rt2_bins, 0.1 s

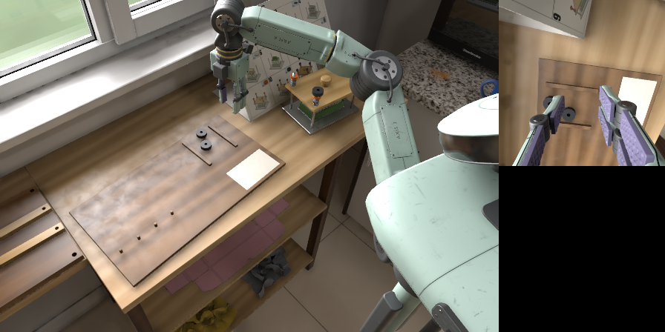R 751 176 144, 0 0 -100, -88 -48 0, 43. Base. Camera -40 484 864, 59 -27 -76, -41 -91 1

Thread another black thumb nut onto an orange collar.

0 125 144 120 128 129 144 164 128 128 128
